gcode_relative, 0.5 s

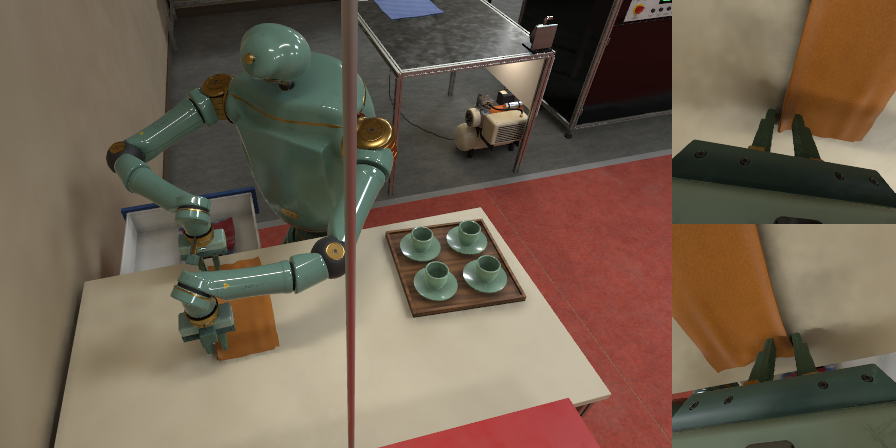R 443 -55 827, 0 0 -100, 69 -72 0, 24. L 611 111 826, -2 0 -100, -71 70 1, 24. Base. Camera 968 669 1774, -61 -38 -69, -51 86 -2

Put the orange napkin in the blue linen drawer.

T1 G91 G1 X15.5 Y-16.3 Z1.5 A0.1 B0.0 C-0.2 S35.3
T2 G91 G1 X14.8 Y-14.9 Z0.6 A0.0 B0.0 C0.0 S35.5
